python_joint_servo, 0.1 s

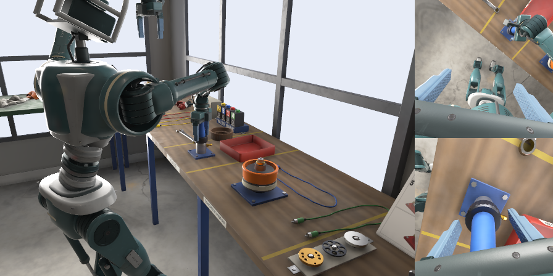R joints 99 7 -119 67 -69 68 133, 537 -27 94, 0 1 -100, 98 20 0, 82. L joints 158 16 -129 71 -28 105 -140, 397 124 530, 0 0 -100, 0 -100 0, 110. Torso joints 440. Base. Camera -443 -896 568, 71 61 -35, 65 -76 0
right.servo_j([1.731, 0.116, -2.074, 1.175, -1.213, 1.191, 2.325])
right.gripper.move(0.082)
left.servo_j([2.766, 0.279, -2.248, 1.236, -0.481, 1.838, -2.446])
left.gripper.move(0.110)
torso.move(0.440)
base.move(0.000, 0.000, 0.000)

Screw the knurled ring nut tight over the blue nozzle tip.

right.servo_j([1.769, 0.126, -2.055, 1.191, -1.195, 1.224, 2.325])
left.servo_j([2.767, 0.280, -2.248, 1.237, -0.481, 1.838, -2.446])
